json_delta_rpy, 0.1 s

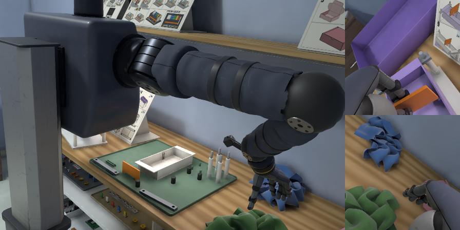R 359 -403 152, 0 0 -100, 98 -19 0, 96, tips 15 -12 123, 21 106 124, 4 106 125, -13 107 122, -28 104 102. L 454 644 151, -4 -8 -100, -28 -96 9, 0, tips 15 -38 124, 24 -53 126, 6 -54 125, -10 -43 56, -22 -42 51. Base. Camera -450 -694 653, 74 60 -31, 65 -76 8

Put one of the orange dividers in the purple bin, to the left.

{"left": {"position": {"x": 0.4, "y": 0.1, "z": -1.0}, "rotation": {"roll": -1.3, "pitch": 0.9, "yaw": 0.7}}}
